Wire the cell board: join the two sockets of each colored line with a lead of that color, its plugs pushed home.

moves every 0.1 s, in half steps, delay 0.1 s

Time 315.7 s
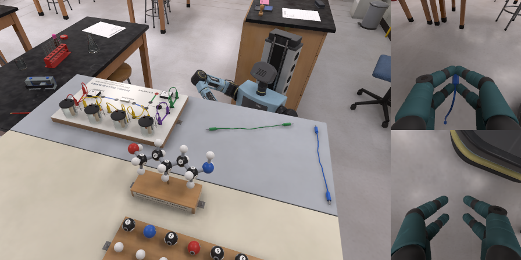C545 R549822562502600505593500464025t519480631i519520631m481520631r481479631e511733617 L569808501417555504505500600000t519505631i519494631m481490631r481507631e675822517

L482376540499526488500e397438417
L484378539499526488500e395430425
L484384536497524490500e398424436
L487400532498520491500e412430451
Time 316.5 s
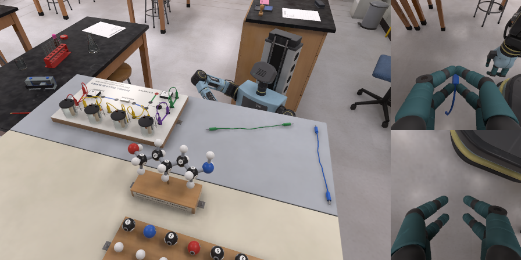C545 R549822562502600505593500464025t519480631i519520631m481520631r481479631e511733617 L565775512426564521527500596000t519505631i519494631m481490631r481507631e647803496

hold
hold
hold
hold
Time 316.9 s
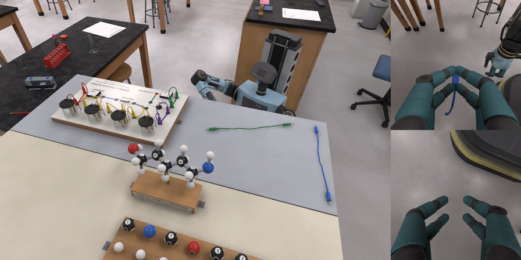C545 R549822562502600505593500464025t519480631i519520631m481520631r481479631e511733617 L564774512426564522528500596000t519505631i519494631m481490631r481507631e646802496

hold
hold
hold
hold
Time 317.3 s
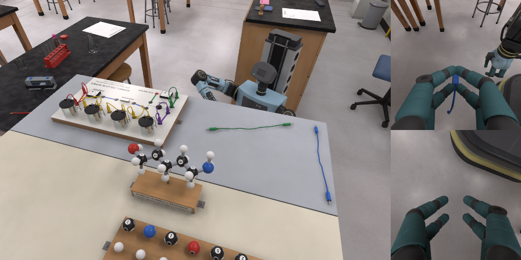C545 R549822562502600505593500464025t519480631i519520631m481520631r481479631e511733617 L564774512426564522528500596000t519505631i519494631m481490631r481507631e646802496

hold
hold
hold
hold
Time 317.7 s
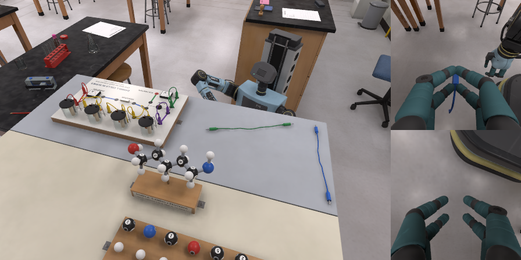C545 R549822562502600505593500464025t519480631i519520631m481520631r481479631e511733617 L564774512426564522528500596000t519505631i519494631m481490631r481507631e646802496

hold
hold
R500498500 L501498502
R500494500 L501494502
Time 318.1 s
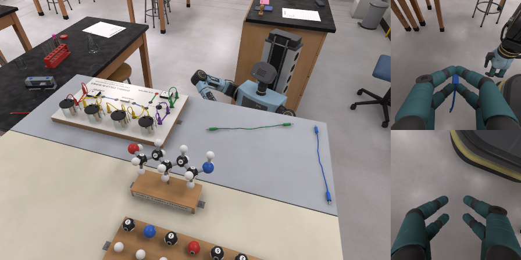C545 R549822562502600505593500464025t519480631i519520631m481520631r481479631e511733617 L564774512426564522528500596000t519505631i519494631m481490631r481507631e646802496

R500486500e500488500 L501486502e500488500
R500478500e499478498 L501478502e500478500
R500468500e500466497 L501468502e501468502
R501460502e500458497 L500458500e501458502
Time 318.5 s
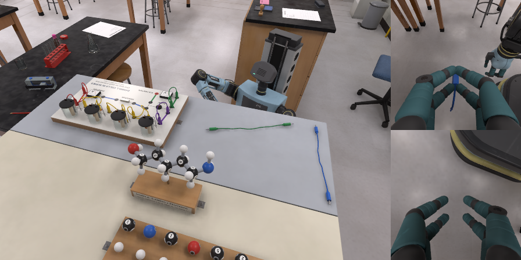C545 R549820562502600505593500464025t519480631i519520631m481520631r481479631e511731618 L564772513426564522528500596000t519505631i519494631m481490631r481507631e646801496

R501450502e499450498 L500450500e500450500
R501440502e500446500 L500440500e499442498
R500432500e500442503 L501434502e495436496
R500430500e501442504 L501430502e495436496
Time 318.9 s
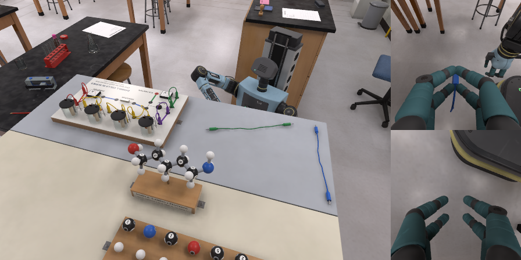C545 R549813562502600505593500464025t519480631i519520631m481520631r481479631e511724618 L564765512426564522528500596000t519505631i519494631m481490631r481507631e646793496

R500436500e500442503 L501436502e496438498
R500442500e500444500 L501440502e499442498
R500444500e499446498 L500444500e500444500
R501444502e499444498 L500442500e500444500
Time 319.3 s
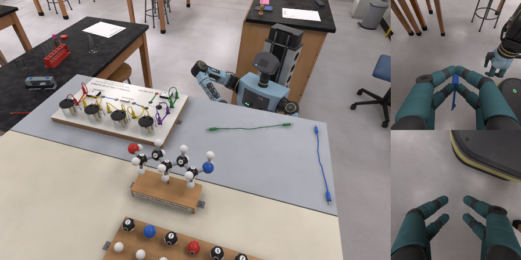C545 R549803562502600505593500464025t519480631i519520631m481520631r481479631e512715618 L564755513426564522528500596000t519505631i519494631m481490631r481507631e645783495

R501442502e499444498 L500442500e500442500
R501440502e500442500 L501440502e500442500
R500442500e499444498 L501442502e500444500
R500442500e500442500 L501440502e500442500
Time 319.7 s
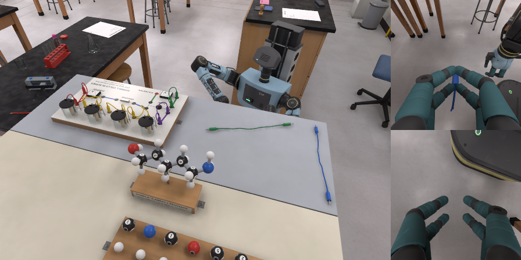C545 R549794562502600505593500464025t519480631i519520631m481520631r481479631e511706618 L564746512426564522528500596000t519505631i519494631m481490631r481507631e645774495

R500444500e500444497 L501442502e500444500
R501444502e500444497 L501444502e500444500
R501446502e499446498 L501446502e501446502
R501442502e500444500 L501442502e500444500
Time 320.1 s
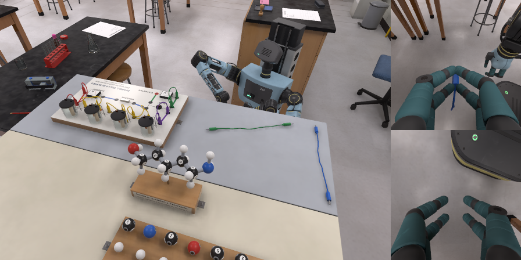C545 R549785562502600505593500464025t519480631i519520631m481520631r481479631e512697618 L564736513426564522528500596000t519505631i519494631m481490631r481507631e645765495

R500442500e500444500 L500442500e500444500
R500442500e500444500 L500442500e500444500
R500444500e499446498 L501444502e500446500
R501446502e499446498 L501446502e501446502
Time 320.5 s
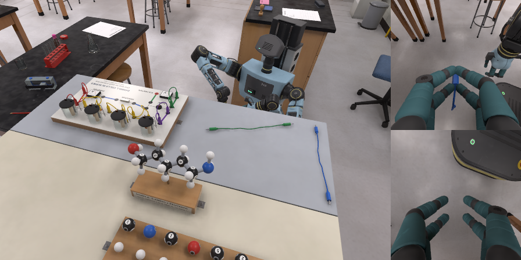C545 R549776562502600505593500464025t519480631i519520631m481520631r481479631e512688618 L564728512426564522528500596000t519505631i519494631m481490631r481507631e645756495

R501444502e499444498 L503442500e500444500
R501444502e500444497 L503442500e500444500
R500442500e500444500 L501440502e499442498
R500444500e500446500 L501444502e500444500
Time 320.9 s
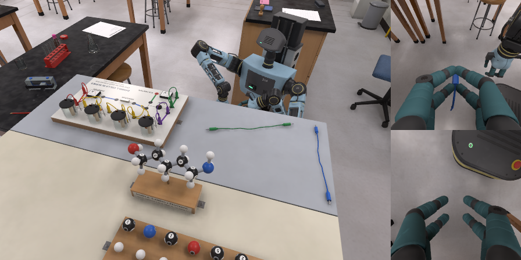C545 R549767562502600505593500464025t519480631i519520631m481520631r481479631e511679618 L564719512426564522528500596000t519505631i519494631m481490631r481507631e645748495

R500446500e499446498 L500446500e500446500
R501444502e499446498 L500446500e501446502
R501442502e499444498 L501442502e498442501
R501440502e499442498 L501440502e500442500
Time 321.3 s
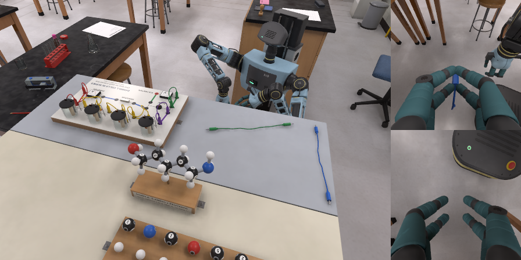C545 R549758562502600505593500464025t519480631i519520631m481520631r481479631e511670618 L564710512426564522528500596000t519505631i519494631m481490631r481507631e645739495

R501440502e500442497 L501440502e500442500
R501442502e500442497 L501440502e500442500
R501440502e502442499 L501440502e500442500
R500442500e500442500 L501442502e500442500
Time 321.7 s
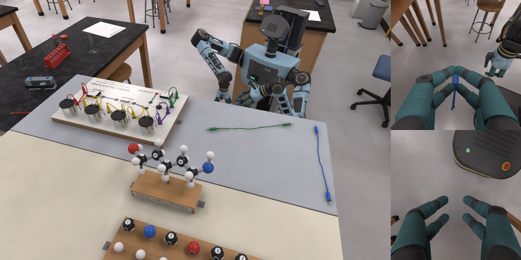C545 R549749562502600505593500464025t519480631i519520631m481520631r481479631e511661618 L564701512426564522528500596000t519505631i519494631m481490631r481507631e645730495

R500442500e500444500 L501442502e500442500
R500444500e499444498 L501442502e500444500
R501446502e499446496 L501446502e501446502
R501452502e500446493 L501452502e505450504
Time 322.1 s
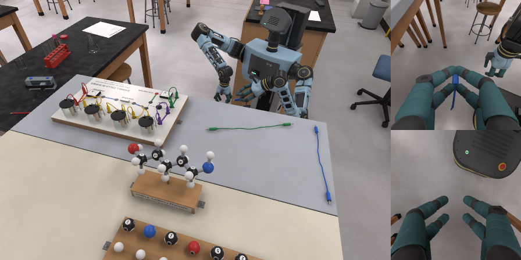C545 R549740562502600505593500464025t519480631i519520631m481520631r481479631e512652618 L564692513426564522528500596000t519505631i519494631m481490631r481507631e645720495

R501462502e500454493 L503462500e505460504
R501472502e499466496 L502472499e504470502
R501480502e500480497 L502482499e501480502
hold
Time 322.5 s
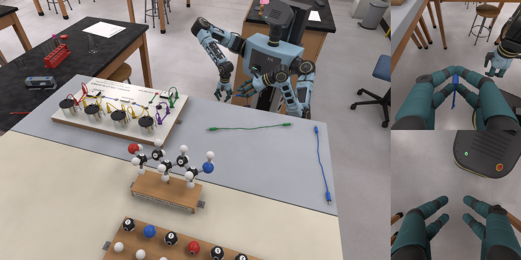C545 R549734562502600505593500464025t519480631i519520631m481520631r481479631e511644617 L564685513426564522528500596000t519505631i519494631m481490631r481507631e646714496

L501494502
hold
R500498500
hold
hold
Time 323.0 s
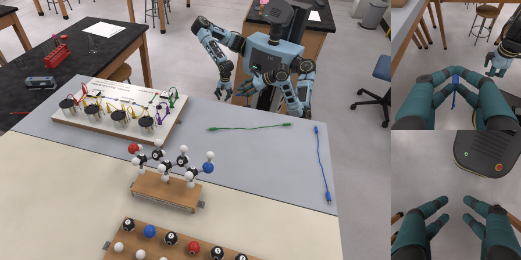C545 R549732562502600505593500464025t519480631i519520631m481520631r481479631e511643617 L564684512426564522528500596000t519505631i519494631m481490631r481507631e646712496

hold
L501496502
R503492500 L501492502
R503484500e499488498 L501484502e499486498
R501476502e499476498 L501476502e500476500
R501466502e499466498 L501466502e501466502
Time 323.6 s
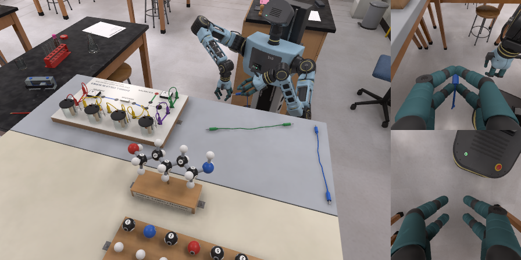C545 R549731562502600505593500464025t519480631i519520631m481520631r481479631e511642618 L564683512426564522528500596000t519505631i519494631m481490631r481507631e646712496

R501458502e499458498 L501458502e501458502
R501448502e499450498 L501448502e500450500
R501440502e500444500 L501440502e497442500
R501432502e500440503 L501432502e495436496
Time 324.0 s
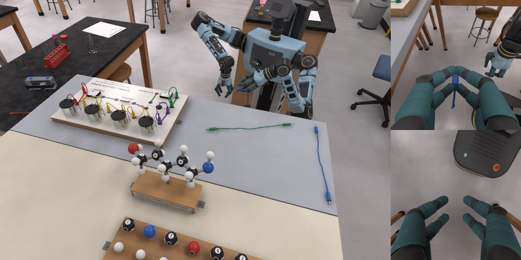C545 R549724562502600505593500464025t519480631i519520631m481520631r481479631e511636618 L564676512426564522528500596000t519505631i519494631m481490631r481507631e646706496

R500430500e501440504 L501430502e494434495
R500436500e500442503 L501434502e495438496
R500440500e500444500 L501440502e497442500
R501444502e499444498 L501442502e500444500
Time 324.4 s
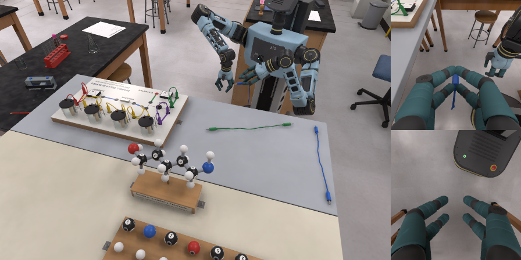C545 R549714562502600505593500464025t519480631i519520631m481520631r481479631e512627618 L564665512426564522528500596000t519505631i519494631m481490631r481507631e645695495

R501442502e499444498 L501442502e500442500
R501442502e499444498 L501440502e500442500
R501440502e500442500 L501440502e500440500
R501442502e500442497 L503442500e500442500
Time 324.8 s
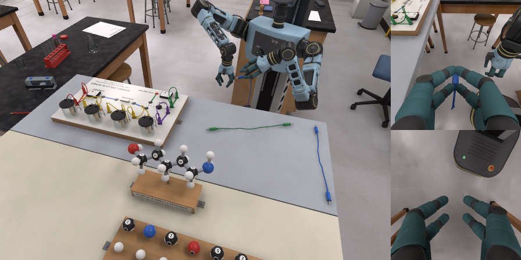C545 R549705562502600505593500464025t519480631i519520631m481520631r481479631e512618618 L564656512426564522528500596000t519505631i519494631m481490631r481507631e645686495

R501440502e500442500 L503440500e500442500
R501442502e499444498 L503442500e500444500
R501444502e499444498 L501442502e500444500
R501442502e499444498 L501442502e498442501
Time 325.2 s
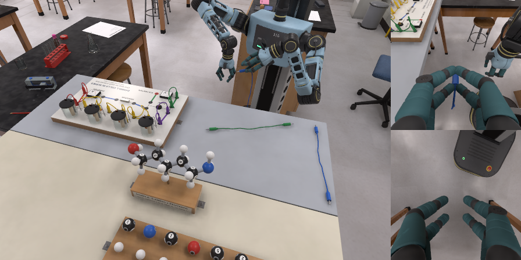C545 R549695562502600505593500464025t519480631i519520631m481520631r481479631e512608618 L564647512426564522528500596000t519505631i519494631m481490631r481507631e645677495

R501442502e500442497 L501442502e500442500
R501440502e500442500 L501440502e499440498
R501442502e500444500 L501440502e499442498
R501442502e499446498 L501442502e497444500
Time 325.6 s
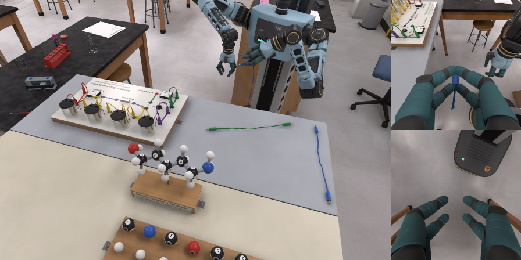C545 R549686562502600505593500464025t519480631i519520631m481520631r481479631e512599618 L564638512426564522528500596000t519505631i519494631m481490631r481507631e645668495

R501444502e499446498 L501444502e500444500
R501446502e499446496 L501446502e501446502
R501444502e500444497 L501444502e500444500
R503444500e500444497 L501444502e500444500
